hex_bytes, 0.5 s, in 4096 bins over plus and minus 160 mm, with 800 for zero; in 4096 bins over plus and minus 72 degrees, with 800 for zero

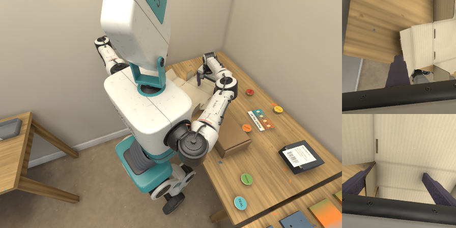R 209 778 798, 10 99 10, -73 0 68, 128. L -93 728 938, 19 97 -18, 71 -26 -66, 0. Base. Camera 794, -4 80 60, 100 6 0

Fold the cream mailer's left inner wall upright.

800800800800800800008805B6C75374D8037FFFFF800800800
